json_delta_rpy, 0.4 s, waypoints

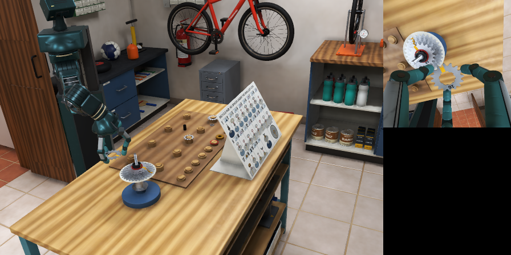R 647 207 220, 0 0 -100, 8 -100 0, 63, tips 0 -40 152, 34 20 152, -35 20 152. Base. Camera 1775 363 849, -89 11 -45, 15 99 -7

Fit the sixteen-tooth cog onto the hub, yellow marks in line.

{"arm": {"position": {"x": 0.0, "y": -0.1, "z": 0.1}, "grip": 0.33, "thumb": {"thumb_x": 0.0, "thumb_y": 4.0, "thumb_z": -1.3}, "index": {"index_x": -4.8, "index_y": -0.9, "index_z": -0.5}, "middle": {"middle_x": 5.3, "middle_y": -2.6, "middle_z": -0.9}}, "base": {"forward": 0.0, "left": 0.0, "turn_left": 0.7}}
